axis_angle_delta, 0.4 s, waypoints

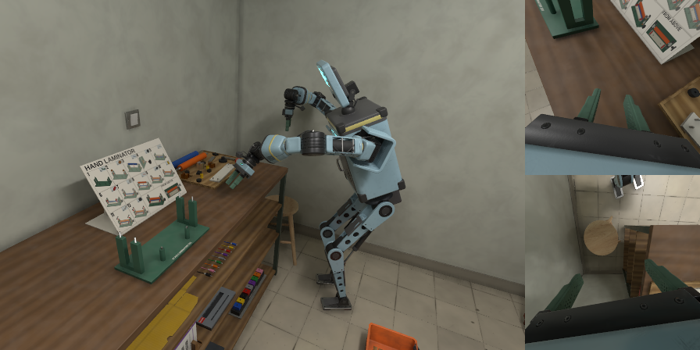R 386 -334 220, 1 0 -100, 17 99 1, 110. L 695 295 91, 61 33 -72, 47 -88 -1, 42. Base. Camera 567 1579 719, -2 -91 -41, -100 -1 5

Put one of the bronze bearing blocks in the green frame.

right position: 0.0 0.0 0.0
left position: 0.8 -0.4 -0.6; rotation: 0.01 -0.35 -0.94 3.2
